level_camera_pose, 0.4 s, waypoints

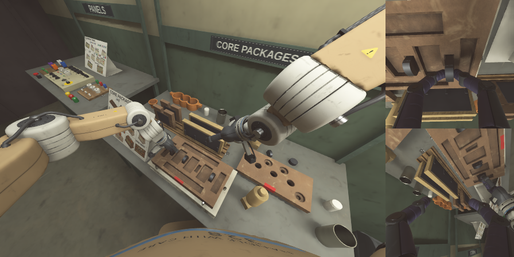R 102 356 292, -19 82 54, -94 0 -34, 70, tips 0 -44 146, 0 43 146. L -104 558 371, 20 94 27, -82 0 58, 7, tips 0 12 145, 0 -12 146. Base. Camera 688, 0 74 68, 100 0 0
R525589323481582554406500466070t500500500i500500500 L474640343520594527418500558007t500500500i500500500 B500500500

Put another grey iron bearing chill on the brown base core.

Rt500499500 L474644343520594527418501558000t500474485i500539474
